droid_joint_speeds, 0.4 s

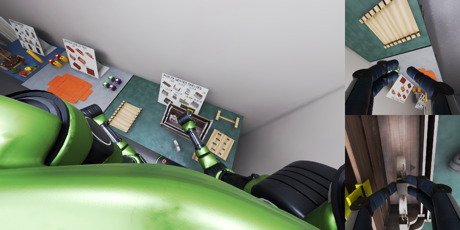R joints -36 -1 91 -33 -64 -122, 454 -15 142, 2 1 -100, -97 24 -2, 12, tips 0 -16 145, 12 13 146, -12 13 146. L joints 55 -12 126 -29 -80 -92, 301 573 317, 45 30 -84, -68 73 -11, 14, tips 0 16 145, 12 -16 147, -12 -15 147. Torso joints 838. Base. Camera 92 14 1021, 41 9 -91, 21 -98 0

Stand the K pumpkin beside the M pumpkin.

[0.00, 0.00, -0.02, 0.00, 0.01, 0.01, 1.00, 0.000, -0.009, 0.006, 0.000, 0.007, 0.005, 0.000, 0.008, 0.005, 0.00, 0.00, 0.00, 0.00, 0.00, 0.00, 0.88, 0.000, 0.000, 0.000, 0.000, 0.000, 0.000, 0.000, 0.000, 0.000, 0.000, 0.000, 0.000, 0.000]
